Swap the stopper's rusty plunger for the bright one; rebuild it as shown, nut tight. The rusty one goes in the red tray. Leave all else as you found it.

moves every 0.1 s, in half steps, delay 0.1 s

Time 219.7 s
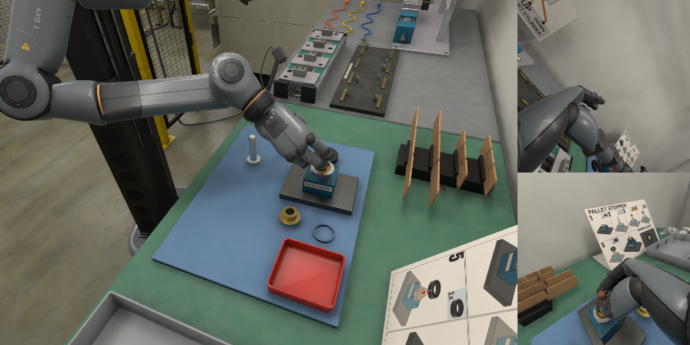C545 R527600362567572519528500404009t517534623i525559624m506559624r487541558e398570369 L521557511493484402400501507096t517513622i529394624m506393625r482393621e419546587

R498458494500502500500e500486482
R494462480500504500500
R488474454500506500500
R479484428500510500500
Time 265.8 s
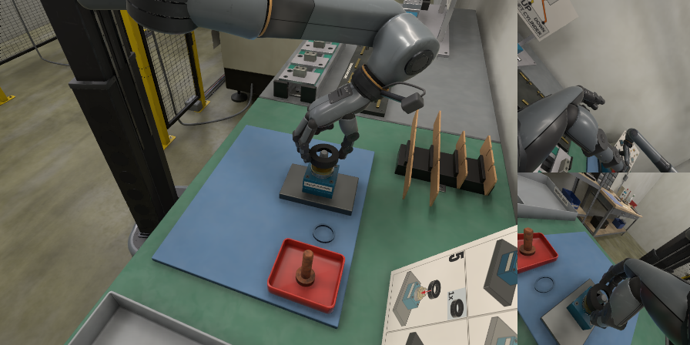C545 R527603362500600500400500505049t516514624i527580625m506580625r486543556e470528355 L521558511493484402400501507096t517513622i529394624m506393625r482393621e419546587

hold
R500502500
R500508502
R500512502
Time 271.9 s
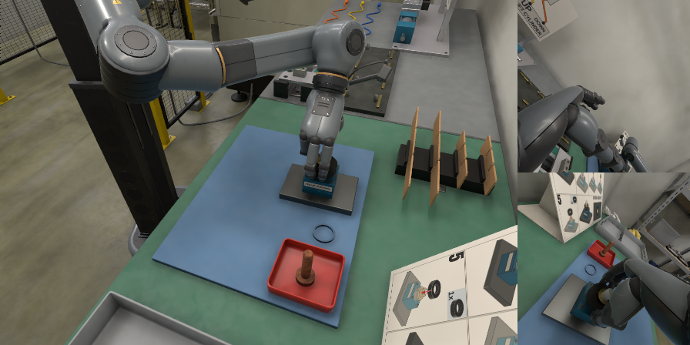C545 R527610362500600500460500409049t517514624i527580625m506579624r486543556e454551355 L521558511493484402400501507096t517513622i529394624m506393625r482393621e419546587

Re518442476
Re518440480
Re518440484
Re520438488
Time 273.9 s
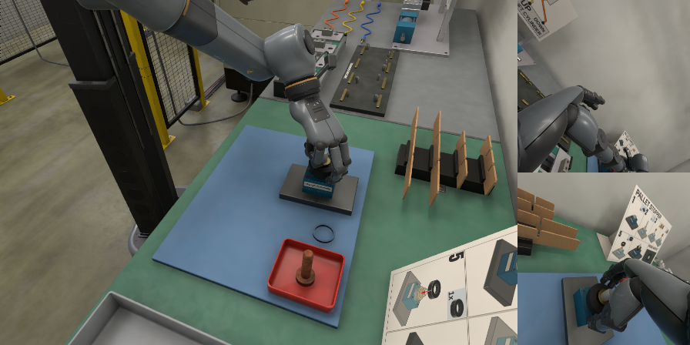C545 R527610362499600499562500422064t516506624i527586625m506586625r487540565e447511342 L521557511493484402400501507096t517513622i529394624m506393625r482393621e419546587

R498500500500390498500r500500502
R498500498502390498500
R498500500502392500500
R498500500500402500500
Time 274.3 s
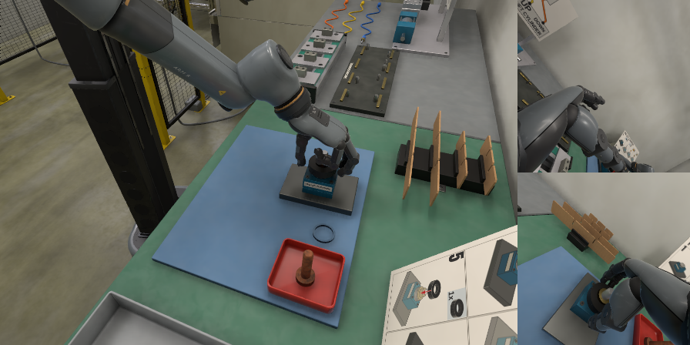C545 R526610362499600499600501492063t516507624i527586625m506586625r487540566e437506340 L521557511493484402400501507096t517513622i529394624m506393625r482393621e419546587

R502498500502412498500
R506496500502412498500e548470514
R506494498500402498500
R498500496498394502500e558514513
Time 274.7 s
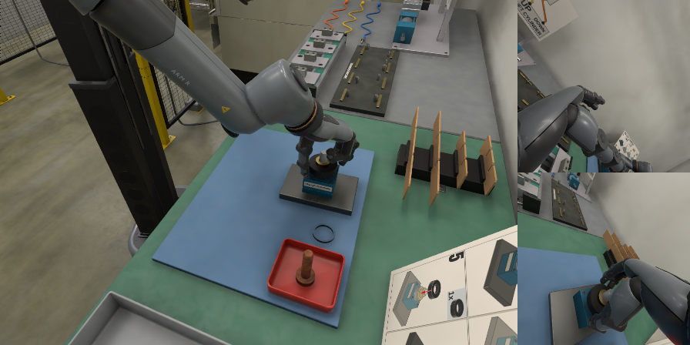C545 R527610362501600499582499558063t516507624i527586625m506586625r487540566e445501342 L521557511493484402400501506096t517513622i529394624m506393625r482393621e419546587

R498500498500392502500
R498502498500392504500
R502498500500392502500e576542529
R502500502500392502500
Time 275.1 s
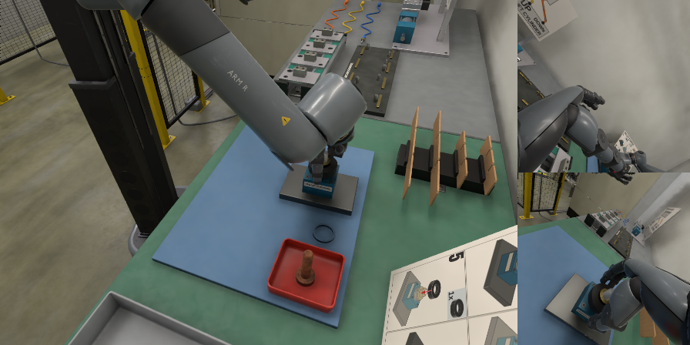C545 R527610362501600500514500599063t516507624i527586625m506586625r487540566e459509347 L521557511493484402400501506096t517513622i529394624m506393625r482393621e419546587

R502502502498392502500
R504500504498392500500
R502498504498392502500
R502498502498392502500
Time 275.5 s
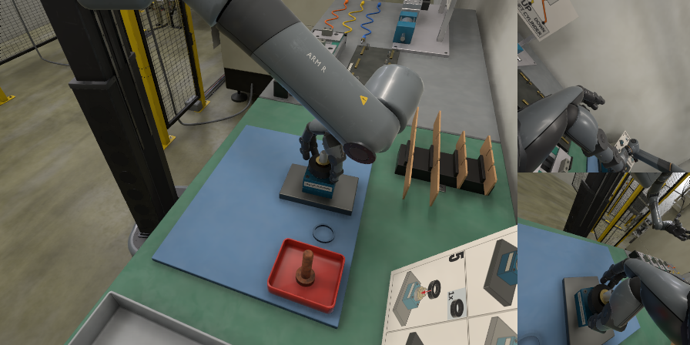C545 R527610362501600500438500578063t516507624i527586625m506586625r487540566e474515357 L521558511493484402400501506096t517513622i529394624m506393625r482393621e419546587

R502500502498392502500
R502500504498392500500
R502498504498392500500
R502498502498392502500e514474516
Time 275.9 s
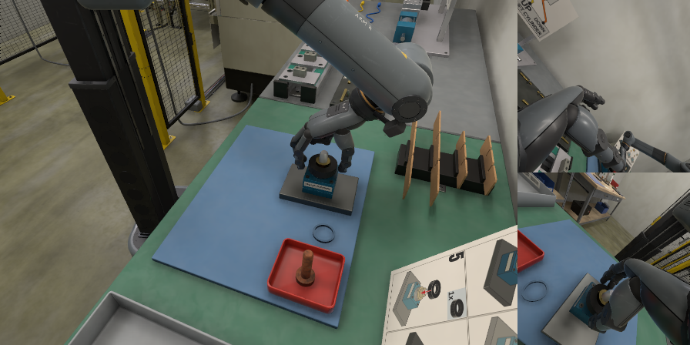C545 R527610362501600500400501509063t516507624i527586625m506586625r487540566e482513364 L521558511493484402400501507096t517513622i529394624m506393625r482393621e419546587

R502500502498390500500
R502500500498392500500
R502498502498392500500e490462492
R502498502498392500500
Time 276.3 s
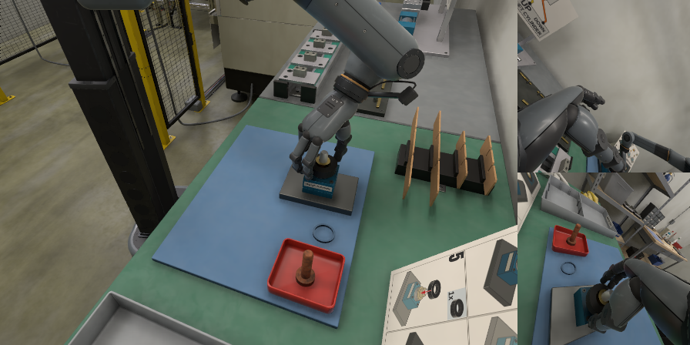C545 R527610362500600500425500433063t516507624i527586625m506586625r487540566e481505364 L521558511493484402400501507096t517513622i529394624m506393625r482393621e419546587

R502498502498392500500
R500500502500392500500e466466472
R500500502500392500500
R500500500500394498500e444482457
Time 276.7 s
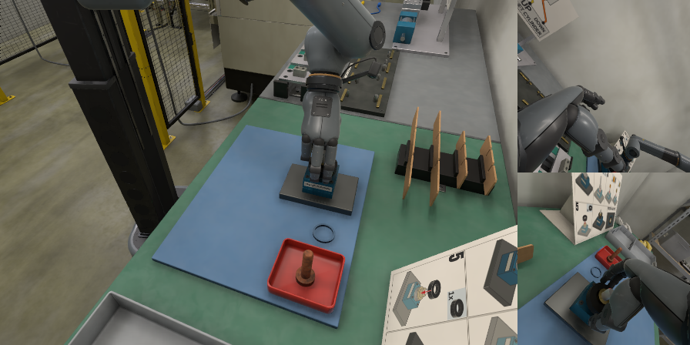C545 R527610362499600500498500400063t516507624i527586625m506586625r487540566e475498359 L521558511493484402400501507096t517513622i529394624m506393625r482393621e419546587

R500500500500394498500
R500500500498400500500e430496453
R500498500498418500500
R498500498500438498500
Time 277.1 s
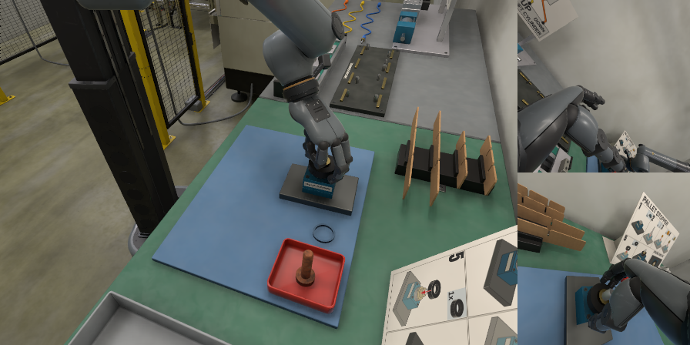C545 R527610362499600499565500424063t516507624i527586625m506586625r487540566e461496350 L521557511493484402400501507096t517513622i529394624m506393625r482393621e419546587

R500500500502458498500e464500482
R500500500502476500500e474508486
R500500500500490500500
hold
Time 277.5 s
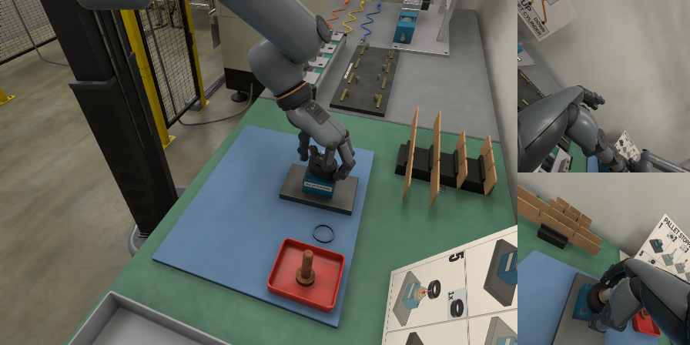C545 R527610362500600500580500441063t516507624i527586625m506586625r487540566e455496347 L521557511493484402400501507096t517513622i529394623m506393625r482393621e419546587

hold
Rt500501500i500498500m500498500
Rt500507500i499493500m500493500
Rt500512500i499488500m500488500
Rt500511500i499490500m500489500
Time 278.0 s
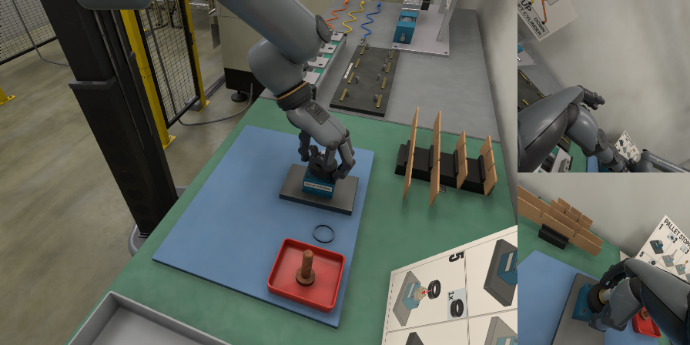C545 R527610362500600500580500440052t516512624i527580625m506580625r487540566e455496347 L521558511493484402400501507096t517513622i529394624m506393625r482393621e419546587

Rt501501500i500499500m500499500
Rt502514498i500495499m500495498r500501498
Rt502525495i499490498m500489496r500500497
Rt502529494i499486498m500486496r500500497
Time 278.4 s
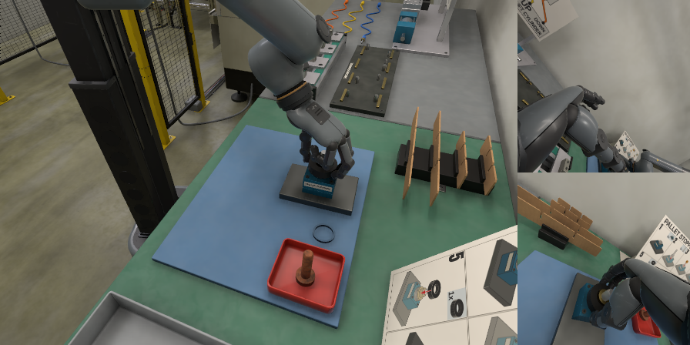C545 R527610362500600500580500440049t517514624i527580625m506580625r487540565e455496347 L521558511493484402400501507096t517513622i529394624m506393625r482393621e419546587

R500500500500502500500t502530493i499482497m500483496r500500497
R500500500500516500500r500500497
R500498500502536500500r500500497
R500498500502564500500r500500497
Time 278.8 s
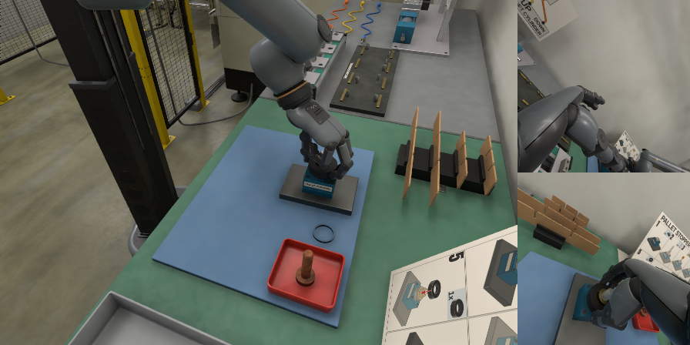C545 R527610362500600500572500430049t516514624i527580625m506579625r487540561e457497348 L521557511493484402400501507096t517513622i529394624m506393625r482393621e419546587

R500500500500588500500
R500500500500602500500r500501498
R500498500500604500500
R500500500500604502500e552530533
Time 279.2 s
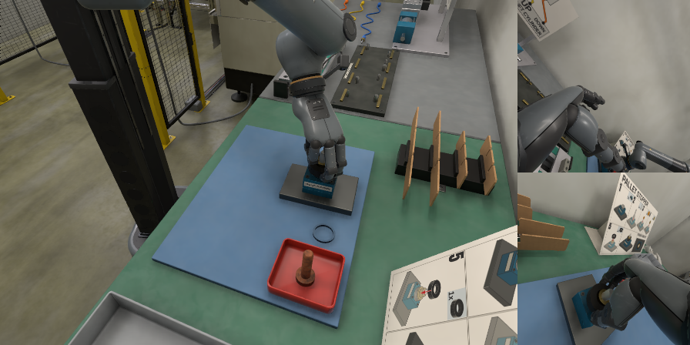C545 R527610362501600500507500400049t516514624i526579625m506579625r487541558e469503353 L521558511493484402400501506096t517513622i529394624m506393625r482393621e419546587

R500500500502604502500t504531493r500501499
R500498500502604500500
R498498502500602500500
R498500502500602500500
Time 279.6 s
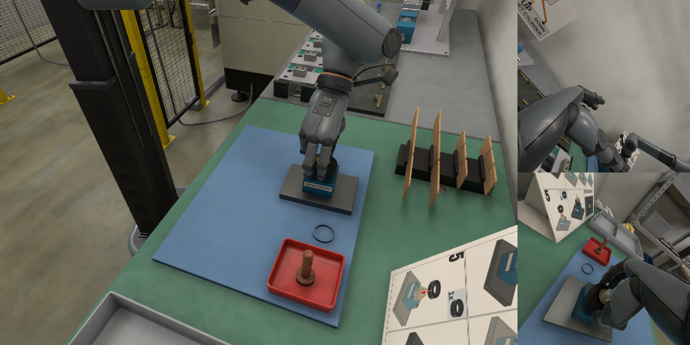C545 R527610362500600500434500425049t516514624i526579625m506579625r487542557e477511359 L521558511493484402400501506096t517513622i529394624m506393625r482393621e419546587

R498500500502602500500
R498498500502604500500
R498500500502604500500
R498500500500604500500
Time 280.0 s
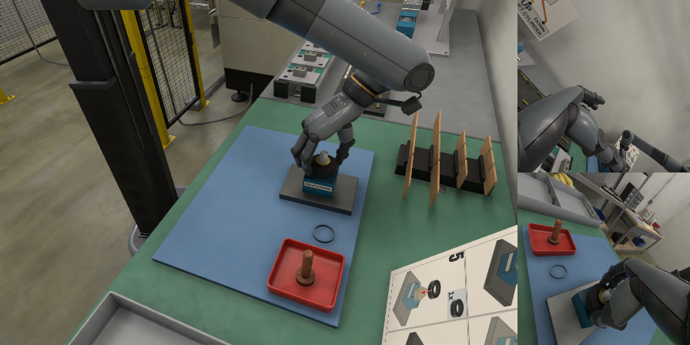C545 R527610362500600500400500494049t516514624i526579625m506578625r487542557e478521361 L521558511493484402400501506096t517513622i529394624m506393625r482393621e419546587

R496498500500602498500
R496500498500602498500
R496500498502604498500e460508464
R496498498502604498500
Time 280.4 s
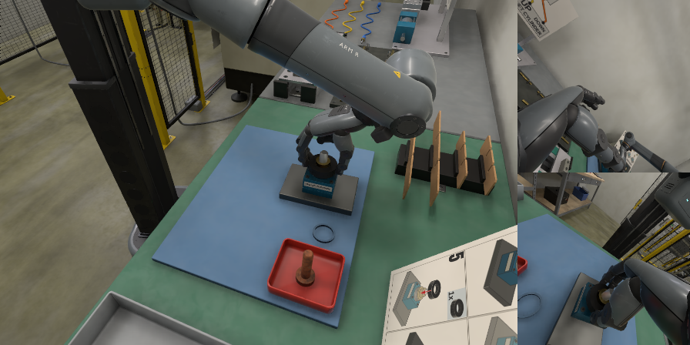C545 R527610362500600500425500567049t516513624i526579625m506578625r487542557e472525356 L521558511493484402400501507096t517513622i529394623m506393625r482393621e419546587

R496498498500604498500
R496500498500604498500
R496498498502604498500
R496498498502604498500
